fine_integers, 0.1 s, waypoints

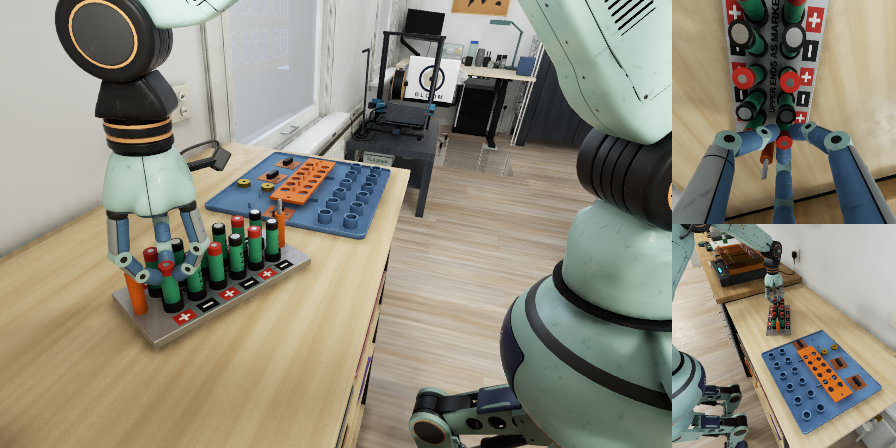R 470 229 74, 0 0 -100, -68 74 0, 13, tips 0 -14 146, 13 7 146, -13 7 146. Base. Camera 168 508 353, 28 -83 -49, -93 -35 6
46958,22948,7380,11395,-29227,-1,1264,0,-1402,14558,1257,722,14582,-1268,693,14561,0,0,0

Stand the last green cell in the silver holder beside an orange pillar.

46947,22963,7422,10805,-29453,1,2014,0,-1855,14583,1625,961,14618,-1630,951,14598,-40,30,0
